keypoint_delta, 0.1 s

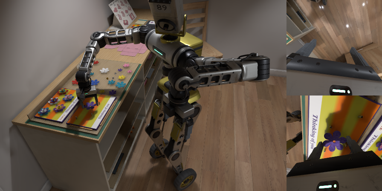R -364 875 999, 0 100 0, -97 0 -23, 75. L 96 600 554, 0 100 0, 52 0 -86, 110. Base. Camera 949, -3 63 77, 100 4 0

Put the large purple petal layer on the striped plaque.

R505500483495500499504500501 B500500500
